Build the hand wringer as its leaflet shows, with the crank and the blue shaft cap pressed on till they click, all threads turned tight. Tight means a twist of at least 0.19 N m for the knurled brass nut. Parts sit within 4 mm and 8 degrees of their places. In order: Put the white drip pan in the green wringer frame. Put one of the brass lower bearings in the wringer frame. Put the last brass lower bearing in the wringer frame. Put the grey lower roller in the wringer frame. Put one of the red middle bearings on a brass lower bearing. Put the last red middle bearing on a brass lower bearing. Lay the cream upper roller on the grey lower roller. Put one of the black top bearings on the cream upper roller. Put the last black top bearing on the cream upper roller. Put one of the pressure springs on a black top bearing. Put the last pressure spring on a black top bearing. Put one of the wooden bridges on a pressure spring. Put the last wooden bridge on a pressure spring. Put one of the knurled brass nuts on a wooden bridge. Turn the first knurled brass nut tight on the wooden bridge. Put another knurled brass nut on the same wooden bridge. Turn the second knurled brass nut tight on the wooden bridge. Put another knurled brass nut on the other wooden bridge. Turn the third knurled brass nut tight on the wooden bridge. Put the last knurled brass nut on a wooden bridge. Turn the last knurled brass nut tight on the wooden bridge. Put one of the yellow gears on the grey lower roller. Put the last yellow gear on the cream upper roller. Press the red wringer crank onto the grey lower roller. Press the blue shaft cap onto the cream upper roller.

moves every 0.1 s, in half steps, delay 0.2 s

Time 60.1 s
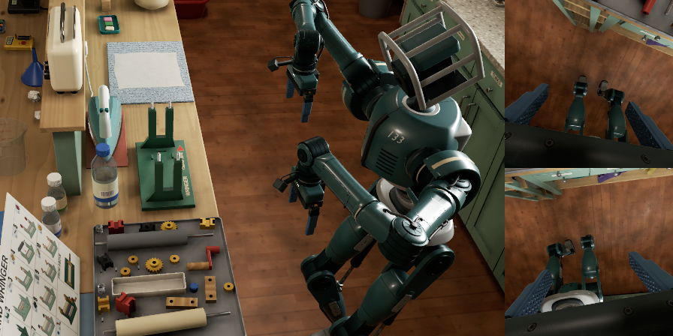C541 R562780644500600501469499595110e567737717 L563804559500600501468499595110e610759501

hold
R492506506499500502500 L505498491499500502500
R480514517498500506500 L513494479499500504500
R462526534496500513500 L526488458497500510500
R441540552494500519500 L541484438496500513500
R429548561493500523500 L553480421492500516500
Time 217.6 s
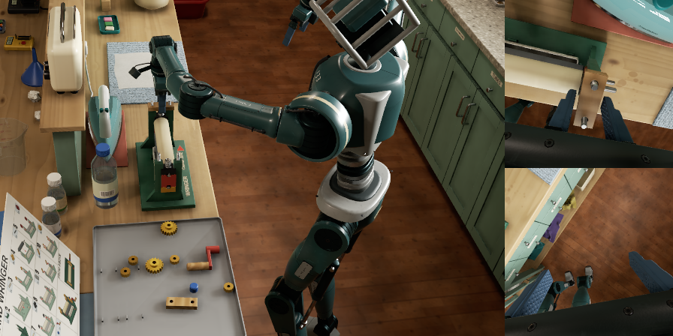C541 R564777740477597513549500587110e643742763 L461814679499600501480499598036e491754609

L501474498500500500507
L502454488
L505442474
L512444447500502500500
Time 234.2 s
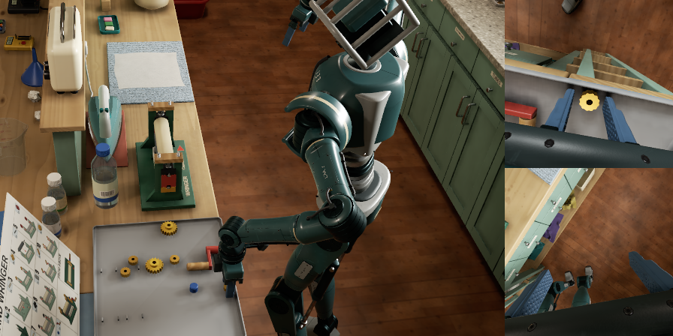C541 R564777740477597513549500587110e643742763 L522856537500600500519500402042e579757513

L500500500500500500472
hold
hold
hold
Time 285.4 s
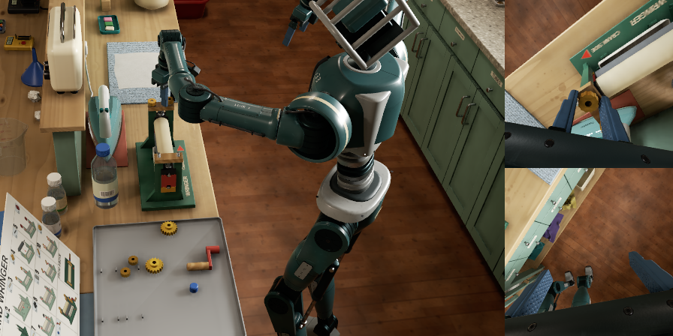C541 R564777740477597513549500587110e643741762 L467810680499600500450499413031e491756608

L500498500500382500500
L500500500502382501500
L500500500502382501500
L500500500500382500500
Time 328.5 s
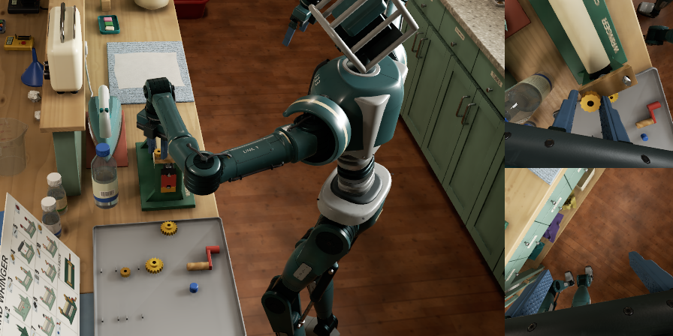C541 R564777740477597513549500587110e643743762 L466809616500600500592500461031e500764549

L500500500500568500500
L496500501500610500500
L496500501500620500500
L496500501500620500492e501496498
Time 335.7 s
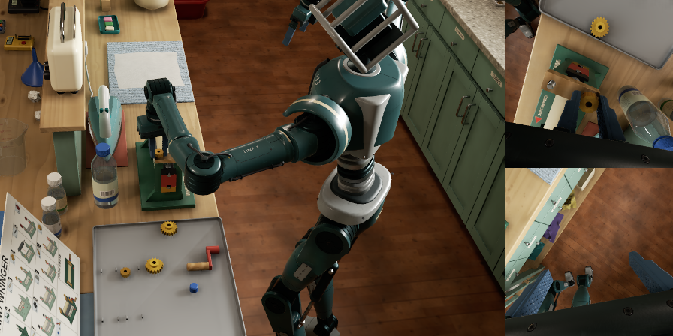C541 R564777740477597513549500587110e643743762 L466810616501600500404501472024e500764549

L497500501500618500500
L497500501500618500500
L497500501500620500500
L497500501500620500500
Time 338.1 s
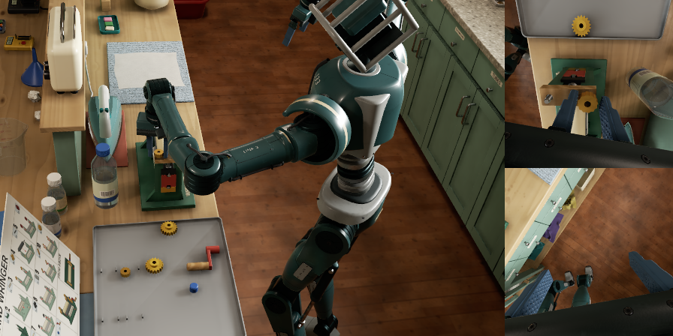C541 R564777740477597513549500587110e643743762 L466810616501600500400501490031e500764549

L500500500500382500500
L500500500499382502500
L500500500499382502500e501498498
L500500500500382500500
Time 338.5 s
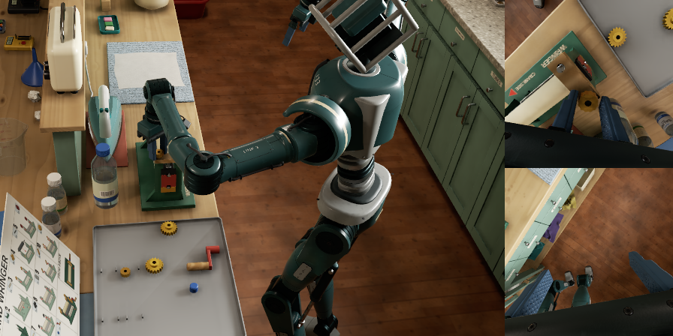C541 R564777740477597513549500587110e643743762 L466810616501600500444501417031e500764549

L500500500500382500500
L500500500500382500500
L500500500500382500500
L500500500500382500500e501494496
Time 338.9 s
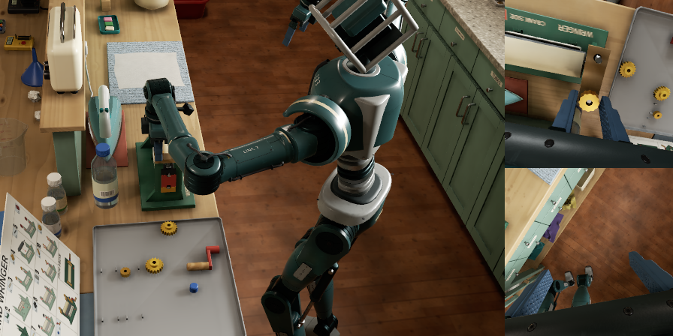C541 R564777740477597513549500587110e643743762 L466810616500600500528500404031e500764549

L500500500500382500500
L500498500500382500500
L500500500500398500487
L500502500500480500500
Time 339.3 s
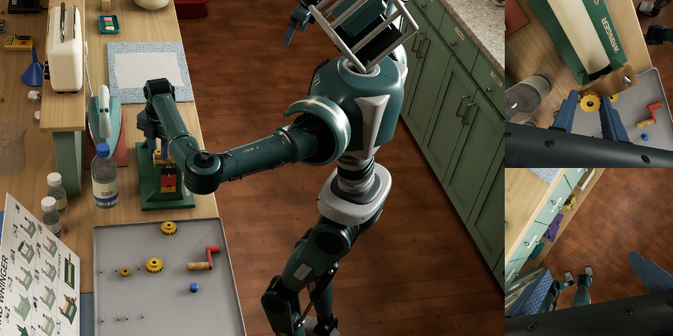C541 R564777740477597513549500587110e643743762 L466810616500600500592500461031e500763549

L500500500500568500500
L496500501500610500500
L496500501500618500500
L497500501502618501492e501494498
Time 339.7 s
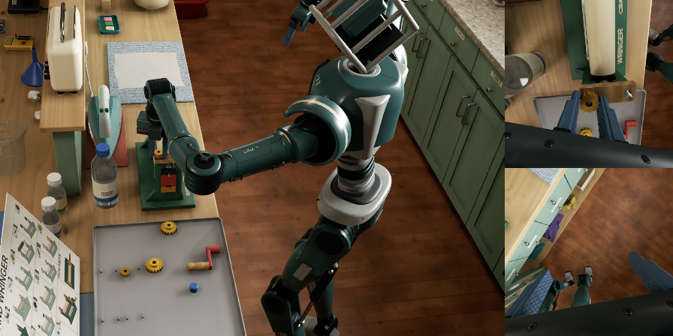C541 R564777740477597513549500587110e643743762 L466810616501600500597499478024e500764549

L497500501502620501500
L497500501500620500500
L497500501500620500500
L498500499500618500500
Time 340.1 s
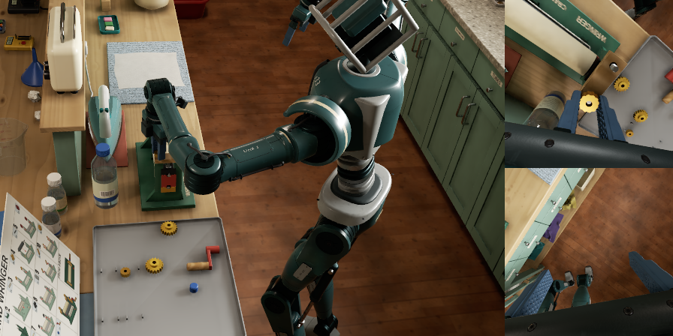C541 R564777740477597513549500587110e643743762 L466810616501600500546500411024e500763549

L498500499500618500500
L498500499500618500500
L498500499500620500500e501494498
L496500499500620500500
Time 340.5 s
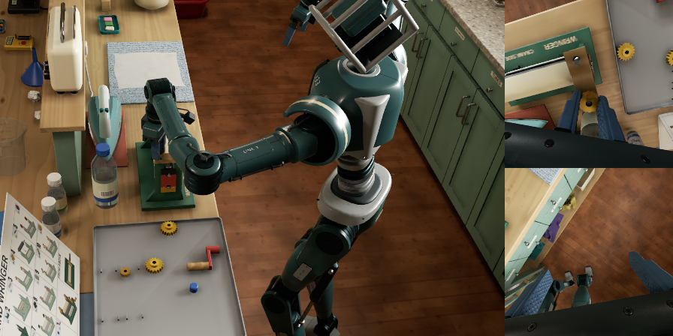C541 R564777740477597513549500587110e643743762 L466810616501600500460500408024e500764549

L496500499500618500500
L496500499500618500500
L496500499500618500500
L496500499500618500500
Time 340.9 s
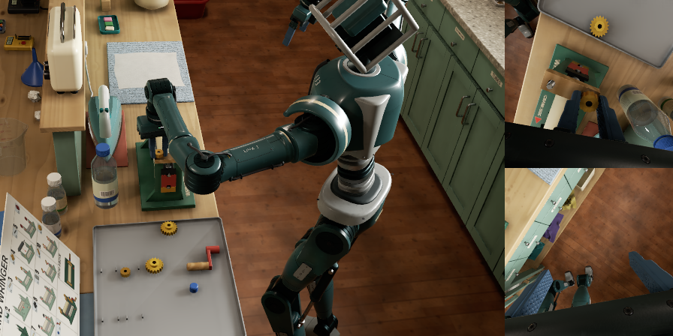C541 R564777740477597513549500587110e643743762 L466810616500600500404500473024e500763549

L496500499500618500500
L496500499498618499500e500496500
L496500499500618500500
L496500499500618500500
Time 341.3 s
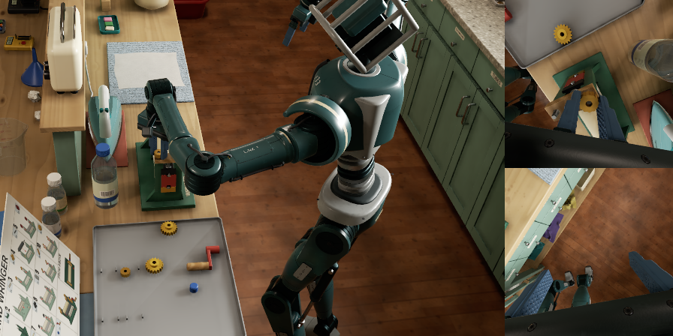C541 R564777740477597513549500587110e643743762 L466810616500600500417500556024e500764549

L496500499500618500500
L496500501500618500500
L496500501499620502500
L496500501499620502500e497494501
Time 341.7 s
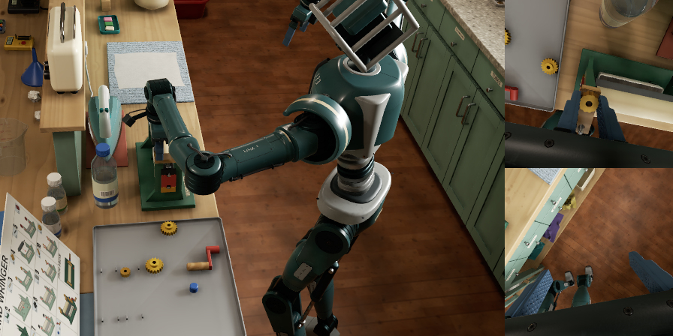C541 R564778740477597513549500587110e643743762 L466810616501600500491500600024e500763549

L496500501500610500500
L496500501500568500500
L496500501499526502500
hold
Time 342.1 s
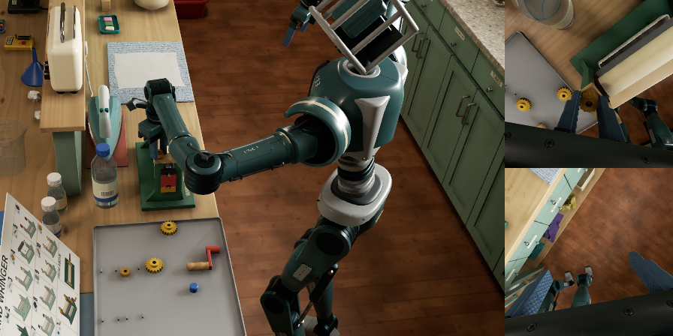C541 R564778740477597513549500587110e643744762 L466810616501600500569499572024e500763549

hold
L500500500500500500500
hold
hold
hold
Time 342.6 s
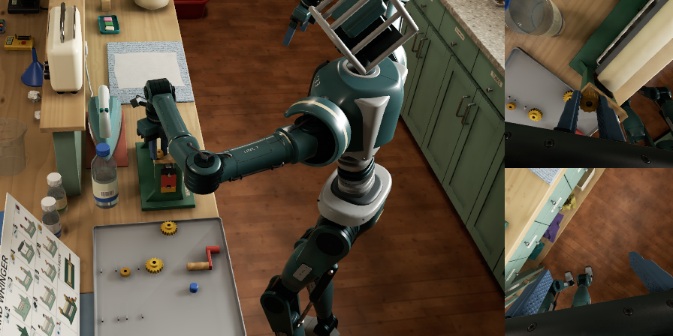C541 R564777740477597513549500587110e642744762 L466810616501600500577499563024e500763549

L497500501499450502510
L496500501499402502507
L497502501500384500500
L498502499502382501500
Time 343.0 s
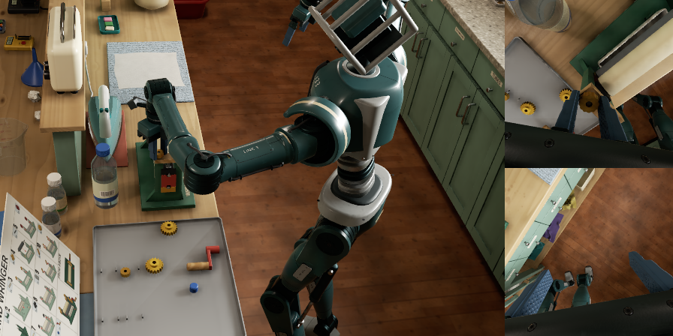C541 R564777740477597513549500587110e642744762 L466810616500600500559500580032e500763549

L500500500502382501500
L500498500500382500500e501494496
L500500500500382500500
L500500500500382500500
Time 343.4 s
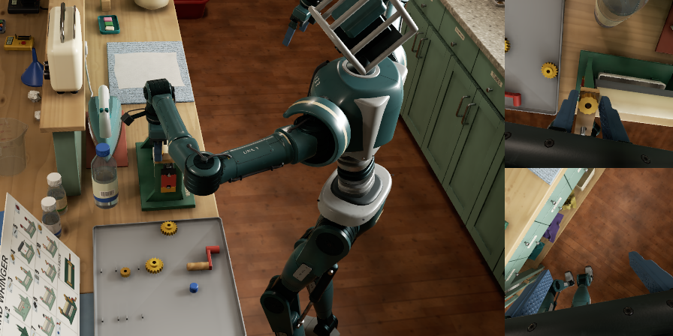C541 R564777740477597513549500587110e642744762 L466810616500600500476500597031e500764549

L500500500500382500500
L500500500500382500500
L500500500500382500500
L500500500500382500500
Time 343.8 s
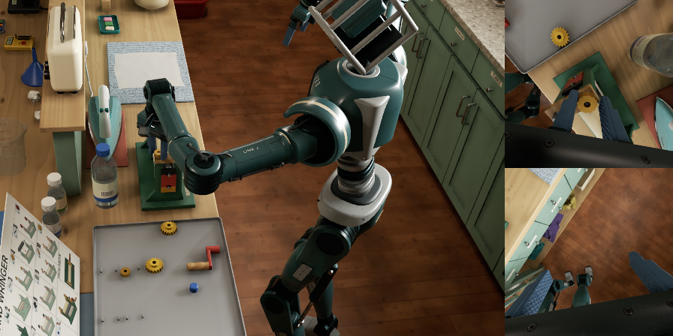C541 R564777740477597513549500587110e642744762 L466810616500600500410500544031e500763549

L500500500500382500500e501496498
L500500500500382500500
L500500500500382500500
L500502500500382500500
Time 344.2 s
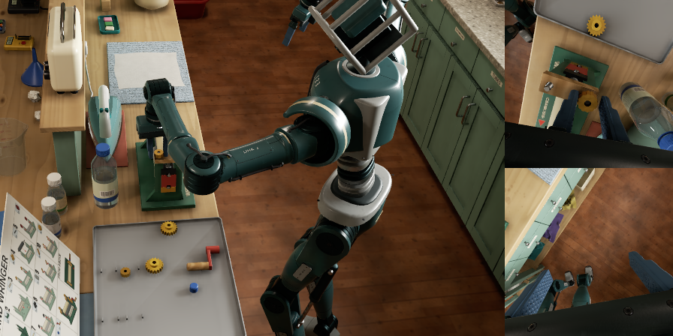C541 R564777740477597513549500587110e642744762 L466810616501600500409501458031e500764549

L500500500500382500500
L500500500500382500500
L500500500500382500500e501496498
L500500500500382500500
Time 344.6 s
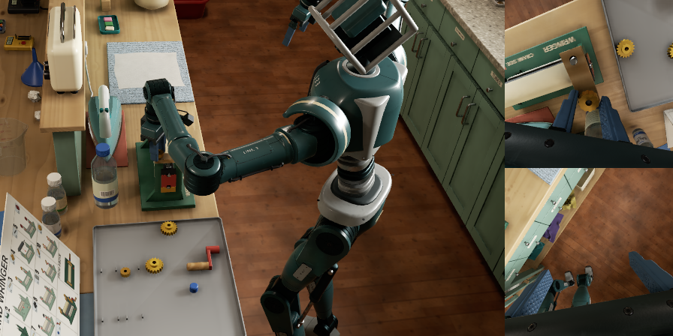C541 R564777740477597513549500587110e643744762 L466810616501600500474501403031e500764549

L500498500500382500500
L500500500500384500500
L500500500498382499500
L500500500498382499500e497496503
